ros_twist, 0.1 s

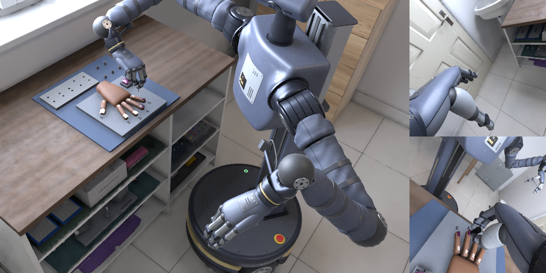R 431 -244 112, -7 15 -99, -59 79 16, 6, tips 15 36 125, 24 57 125, 6 56 126, -10 43 56, -22 42 51. L 350 458 232, 0 0 -100, -100 0 0, 96, tips 15 12 123, 21 -106 124, 4 -106 125, -13 -107 122, -28 -104 102. Base. Camera 622 866 1032, -27 -63 -73, -95 31 8

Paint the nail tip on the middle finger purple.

right_twist: {linear: {x: 0.051, y: -0.220, z: -0.008}, angular: {x: 0.01, y: -0.04, z: -0.35}}
right_gripper: {position: 0.000}
right_thumb: {thumb_x: -0.003, thumb_y: 0.019, thumb_z: -0.009}
right_index: {index_x: -0.005, index_y: -0.018, index_z: -0.005}
right_middle: {middle_x: 0.000, middle_y: 0.000, middle_z: 0.000}
right_ring: {ring_x: 0.000, ring_y: 0.000, ring_z: 0.000}
right_little: {little_x: 0.000, little_y: 0.000, little_z: 0.000}
left_twist: {linear: {x: 0.000, y: 0.000, z: 0.000}, angular: {x: 0.00, y: 0.00, z: 0.00}}
left_gripper: {position: 0.096}
left_thumb: {thumb_x: 0.000, thumb_y: 0.000, thumb_z: 0.000}
left_index: {index_x: 0.000, index_y: 0.000, index_z: 0.000}
left_middle: {middle_x: 0.000, middle_y: 0.000, middle_z: 0.000}
left_ring: {ring_x: 0.000, ring_y: 0.000, ring_z: 0.000}
left_little: {little_x: 0.000, little_y: 0.000, little_z: 0.000}
cmd_vel: {linear: {x: 0.000, y: 0.000}, angular: {z: 0.00}}
